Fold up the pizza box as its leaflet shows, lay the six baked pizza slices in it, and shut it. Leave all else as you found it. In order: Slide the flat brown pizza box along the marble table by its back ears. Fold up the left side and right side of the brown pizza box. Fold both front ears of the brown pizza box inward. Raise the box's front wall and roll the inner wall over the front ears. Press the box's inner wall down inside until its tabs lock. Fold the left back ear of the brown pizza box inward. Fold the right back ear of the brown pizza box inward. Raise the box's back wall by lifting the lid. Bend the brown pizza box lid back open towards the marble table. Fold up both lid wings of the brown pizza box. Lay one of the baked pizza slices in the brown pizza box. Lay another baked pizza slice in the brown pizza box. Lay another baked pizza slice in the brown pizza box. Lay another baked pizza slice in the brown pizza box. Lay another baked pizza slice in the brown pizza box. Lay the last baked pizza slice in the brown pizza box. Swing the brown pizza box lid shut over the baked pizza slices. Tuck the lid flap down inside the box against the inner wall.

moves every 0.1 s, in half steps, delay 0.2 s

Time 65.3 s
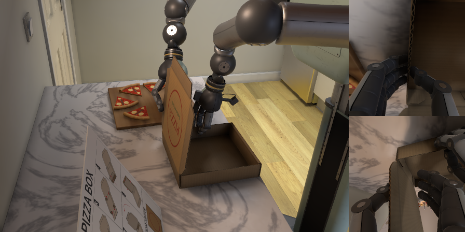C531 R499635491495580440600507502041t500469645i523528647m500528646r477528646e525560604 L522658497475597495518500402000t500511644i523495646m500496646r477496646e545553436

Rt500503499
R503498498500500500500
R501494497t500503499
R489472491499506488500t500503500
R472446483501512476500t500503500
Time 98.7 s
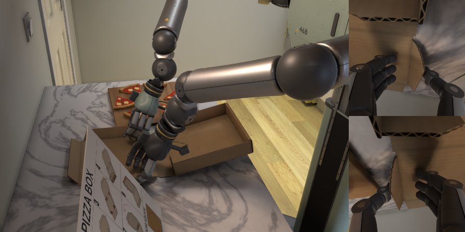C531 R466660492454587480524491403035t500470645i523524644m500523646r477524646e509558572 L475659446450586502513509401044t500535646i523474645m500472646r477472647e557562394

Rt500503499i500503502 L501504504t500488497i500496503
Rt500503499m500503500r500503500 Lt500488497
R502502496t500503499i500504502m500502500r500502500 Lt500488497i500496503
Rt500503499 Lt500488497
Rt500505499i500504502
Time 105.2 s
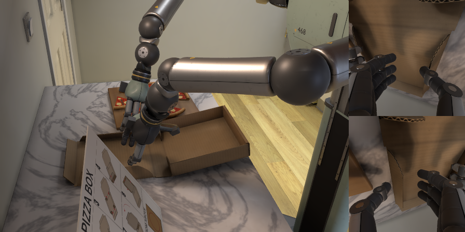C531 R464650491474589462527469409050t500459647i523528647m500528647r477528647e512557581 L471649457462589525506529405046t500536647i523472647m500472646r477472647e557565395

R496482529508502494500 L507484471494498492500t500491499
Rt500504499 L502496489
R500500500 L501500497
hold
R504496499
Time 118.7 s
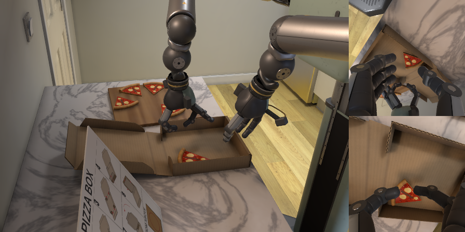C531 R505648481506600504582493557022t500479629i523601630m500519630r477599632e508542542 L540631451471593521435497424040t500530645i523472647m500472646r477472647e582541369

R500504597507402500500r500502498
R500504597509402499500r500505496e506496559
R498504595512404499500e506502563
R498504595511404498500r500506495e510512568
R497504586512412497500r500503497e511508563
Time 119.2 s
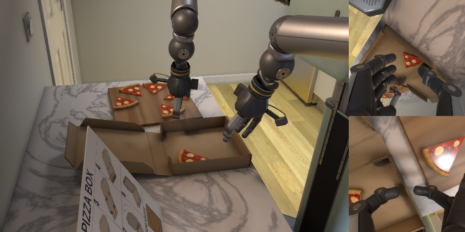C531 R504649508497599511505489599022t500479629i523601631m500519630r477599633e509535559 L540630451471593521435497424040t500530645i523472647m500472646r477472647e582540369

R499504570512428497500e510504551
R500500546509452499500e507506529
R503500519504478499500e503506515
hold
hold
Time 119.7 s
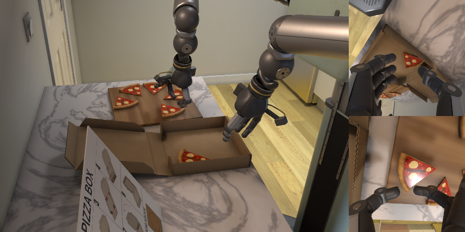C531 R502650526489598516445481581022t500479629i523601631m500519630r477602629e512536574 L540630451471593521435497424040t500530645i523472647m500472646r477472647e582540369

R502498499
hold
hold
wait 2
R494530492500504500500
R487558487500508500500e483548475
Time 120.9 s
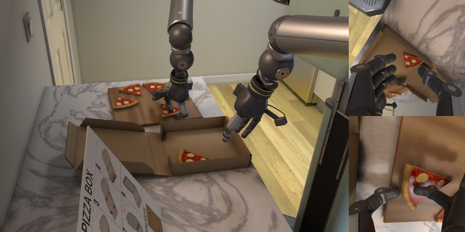C531 R500663524490598516447481583021t500480628i523601631m500519630r477603629e509547571 L540631451471593521435497424040t500530645i523472647m500472646r477472647e582540369

Rt500499502m500500501
Rt500500502i500502498m500499501
Rt500503502m500496501
R502506503
Rt500504501i500502498m500495500
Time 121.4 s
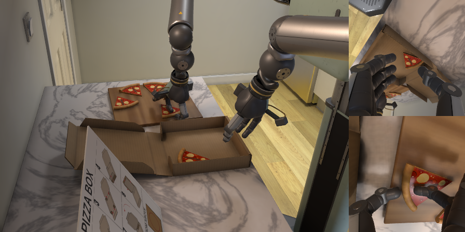C531 R501663524490598516447481583020t500481628i523601631m500519630r477603629e509548571 L540631451471593521435497424040t500530645i523472647m500472646r477472647e582540369

Rm500495501
Rt500503501
Rt500503501m500496501
Rt500503501m500496501
Rt500498501m500496501
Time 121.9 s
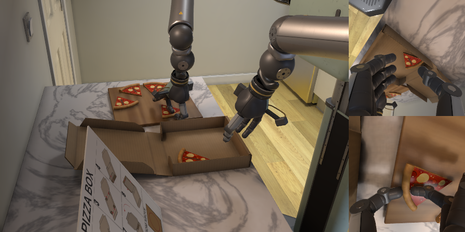C531 R501663524490598516447481583011t500484628i523600632m500513630r477603629e509548571 L540631451471593521435497424040t500530645i523472647m500472646r477472647e582540369

Rm500496501
Rm500496501
Rt500500501m500501501
Rt500502500i500502498m500499500r500499501
R502504503t500504499i500499500m500497499r500495504
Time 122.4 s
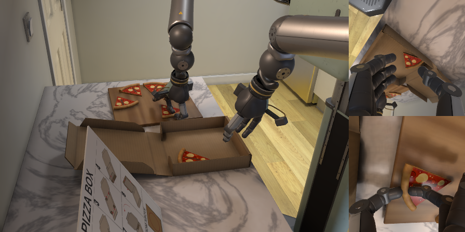C531 R500663524490598516447481583008t500484628i523600632m500509629r477603629e509548571 L540630451471593521435497424040t500530645i523472647m500472646r477472647e582540369

R502502503t500503499i500498502r500494505
R502500503i500498502r500494505
R502498503i500499501r500494505
R502492503r500494505
R502484503
R501472502i500499501m500496498r500498501
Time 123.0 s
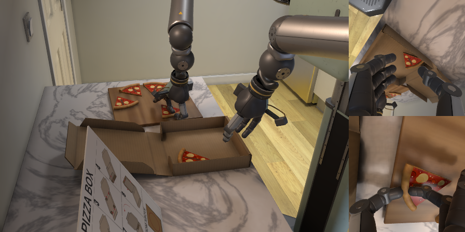C531 R500663524490598516447481583007t500485628i523596635m500510629r477596635e509548571 L540631451471593521435497424040t500530645i523472647m500472646r477472647e582540369

R503460501t500503499i500498501m500495498r500500499
R503452501500502500500t500504499i500497502m500494497r500499500
R503452501t500505498i500497502m500494497r500494503
R502470499t500506498i500494504m500493496r500493504
Ri500493504m500492496r500493504
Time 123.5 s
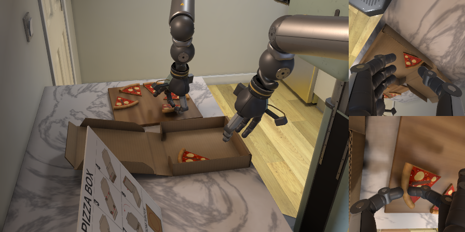C531 R501655525490598516447481583005t500485628i523593637m500508630r477591638e511543574 L540630451471593521435497424040t500530645i523472647m500472646r477472647e582540369

Ri500494504r500494503
Ri500494503r500494503
R503492501
R504466495498508501500i500496502r500496502
R503442483497522502500i500496502
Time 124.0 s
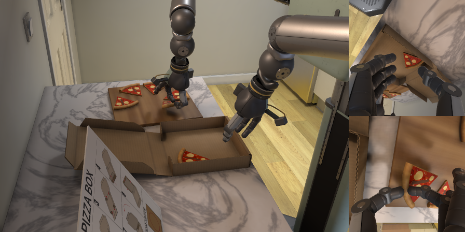C531 R500651524490598516448481583004t500486629i523586642m500509631r477582643e511541574 L540631451471593521435497424040t500530645i523472647m500472646r477472647e582540369

R502452460494554502500
R502476438489584502500e492480452
R501496430489596502500i500497501m500492495e489488445
R500498425491602501500e487508448
R503500428493600500500e487522451
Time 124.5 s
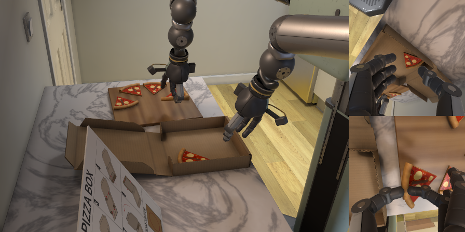C531 R501642517495599514482485597004t500487629i523580644m500508631r477578645e511536570 L540630451471593521435496424040t500530645i523472647m500472646r477472647e582540369

R504502430494602499500e490510446
R504506430498600497500e492508445
R503514433501596497500
R502548448501574497500
R501582466501548497500
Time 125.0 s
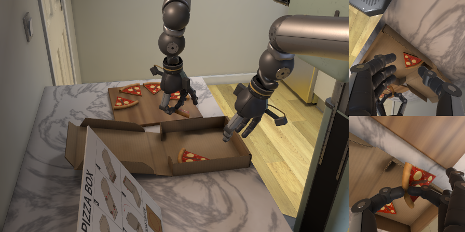C531 R502643496507599507570490571004t500487629i523577645m500508630r477578645e508538556 L540630451471593521435496424040t500530645i523472647m500472646r477472647e582540369

R503586486500524500500
R503570498
R502538503
R502512503
hold
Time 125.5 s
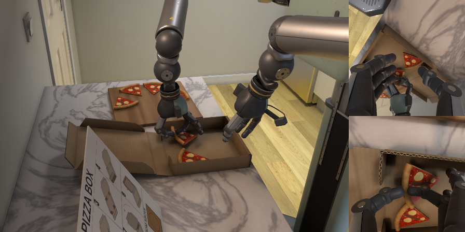C531 R502661487512599505592487538003t500486630i523577645m500508629r477578645e506553548 L540631451471593521435497424040t500530645i523472647m500472646r477472647e582540369

hold
R501504502t500504497m500495498
R501508502t500501499m500498499
Rt500499500m500501500
R503500501
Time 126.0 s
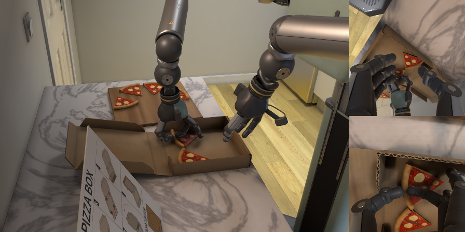C531 R502663488511599504592488538003t500486630i523577645m500507629r477578645e506554548 L540630451471593521435497424040t500530645i523472647m500472646r477472647e582540369

Rt500499500m500502500
Rt500498500i500502499m500503500r500502499
Rt500497500i500509495m500505501r500509495
R501494502t500494499i500514492m500509501r500516491
R501476502i500514492m500508501r500516490
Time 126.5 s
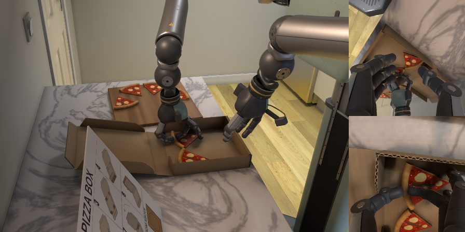C531 R502664488511599504592488538006t500485630i523578645m500509629r477578645e506555547 L540630451471593521435497424040t500530645i523472647m500472646r477472647e582540369

R499452503500498500500i500512493m500506501r500511493
R493430512500490500500i500509493r500508494
R483422526498478501500i500508493r500506496e506442523
R463446549499456503500i500506495r500505496
R445476573499434503500r500503497
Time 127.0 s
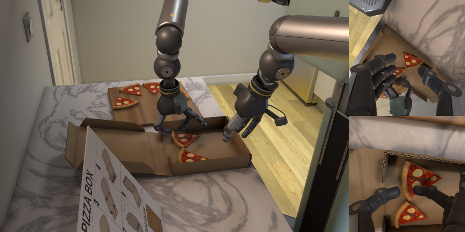C531 R501655489511599505590488541021t500480629i523596634m500518630r477597634e507549550 L540631451471593521435497424040t500530645i523472647m500472646r477472647e582540369

R436496581501424502500
R436502581501424502500
R436504581501424502500r500502498
R438504580504424502500e505500533
R436504581506422501500r500502498e504508531
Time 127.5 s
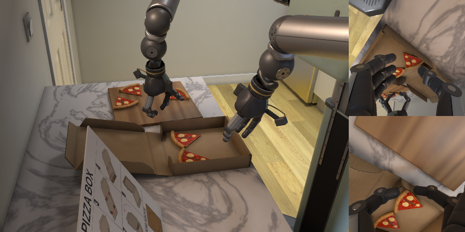C531 R486648506505600509553490584022t500479629i523602629m500518631r477598633e509539560 L540631451471593521435497424040t500530645i523472647m500472646r477472647e582540369

R437504583507422500500r500505495e504510531
R437504578507422500500e503518529
R440504576509426499500e502518525
R450502565509438499500e502520521
R461500550507452500500e501514512
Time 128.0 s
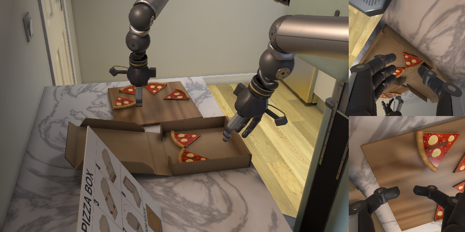C531 R468650528495599514485486598022t500479629i523602629m500518631r477597634e510540569 L540630451471593521435497424040t500530645i523472647m500472646r477472647e582540369

R480500528504472499500e499508503
R496498508
hold
hold
hold
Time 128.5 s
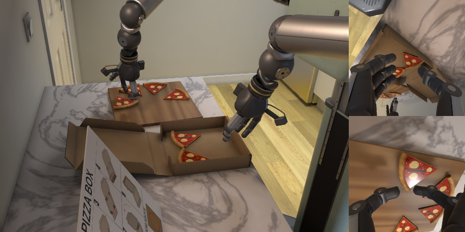C531 R458650539491598516451481585022t500479629i523602629m500519631r477598633e511543574 L540630451471593521435497424040t500530645i523472647m500472646r477472647e582540369

hold
R492528496
R486558493500502500500
R489564495
R496548498
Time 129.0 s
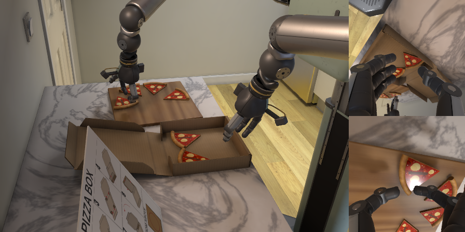C531 R458655539491598517451481585022t500479629i523602629m500519631r477598633e510544572 L540630451471593521435496424040t500530645i523472647m500472646r477472647e582540369

R502524499
Rt500500501
hold
hold
Rt500501501m500499500
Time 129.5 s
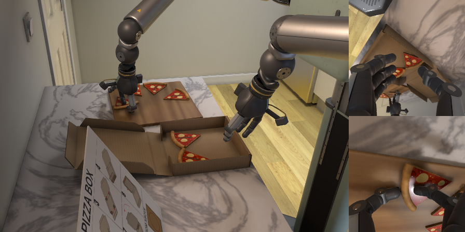C531 R456663538491598516452481586021t500480628i523602629m500519630r477598633e509551568 L540630451471593521435496424040t500530645i523472647m500472646r477472647e582540369

Rt500504501m500495500
hold
Rt500504501
Rm500496501
Rt500503501m500496501
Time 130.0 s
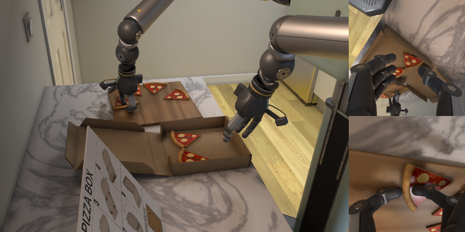C531 R456663538491598516452482586015t500482628i523602629m500515630r477598633e509551569 L540631451471593521435497424040t500530645i523472647m500472646r477472647e582540369

Rt500504501m500496501
Rt500504500m500496501
Rt500499500m500496501
Rm500496501
Rt500501499m500500501
Rt500504499i500498502m500498499r500503497
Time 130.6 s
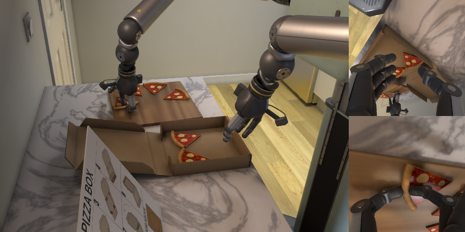C531 R456663538491598516452481586007t500485629i523602629m500510630r477598633e509551568 L540630451471593521435497424040t500530645i523472647m500472646r477472647e582540369

Ri500494505m500498499r500501499
Ri500494505m500497499r500499501
Ri500494505r500499501
Ri500494504
hold
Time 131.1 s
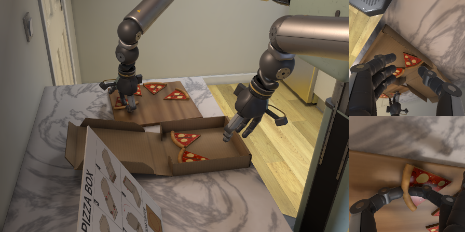C531 R456663538491598516452481586007t500485628i523598633m500510629r477596635e508551568 L540630451471593521435497424040t500530645i523472647m500472646r477472647e582540369

hold
Ri500497502r500499501
hold
hold
hold
